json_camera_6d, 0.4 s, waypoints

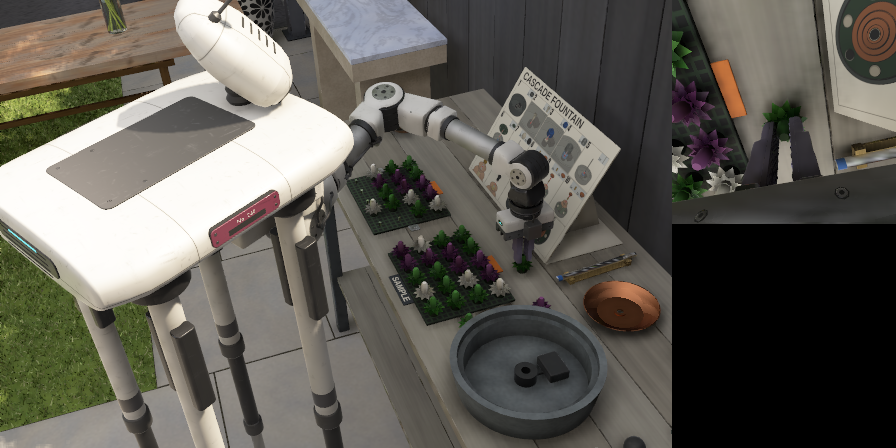R 407 69 1666, 10 80 60, 96 -24 17, 12. Base. Camera 1959, -10 -79 -60
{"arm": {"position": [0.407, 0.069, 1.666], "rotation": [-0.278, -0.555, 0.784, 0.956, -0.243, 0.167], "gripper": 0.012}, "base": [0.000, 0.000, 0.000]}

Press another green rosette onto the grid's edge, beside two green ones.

{"arm": {"position": [0.407, 0.062, 1.661], "rotation": [-0.278, -0.556, 0.784, 0.956, -0.243, 0.167], "gripper": 0.000}, "base": [0.000, 0.000, 0.000]}
